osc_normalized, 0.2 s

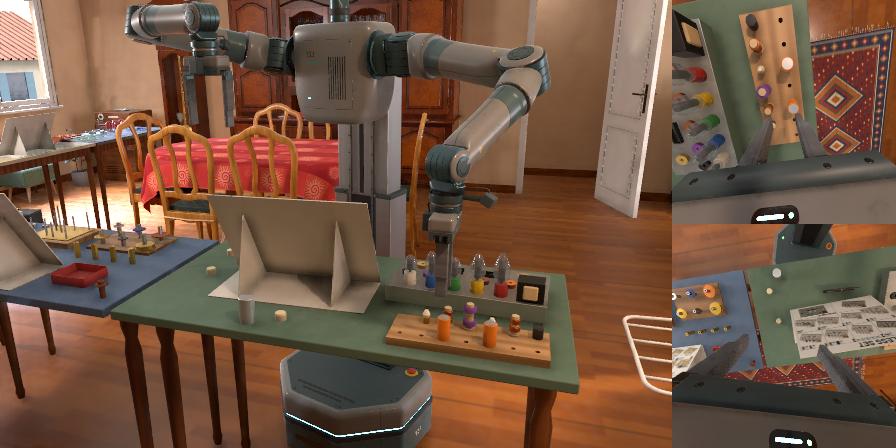R 512 -103 1236, 0 0 -100, 0 100 0, 128. L 534 589 929, -1 -1 -100, 96 27 -1, 42. Base. Camera 1523 1029 1394, -78 -56 -29, -58 81 -2

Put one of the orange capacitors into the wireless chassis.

[0.002, 0.000, -0.001, 0.000, 0.000, 0.000, -1.00, 0.054, 0.036, -0.109, -0.004, 0.004, 0.006, 0.35, 0.000, 0.000, 0.000]
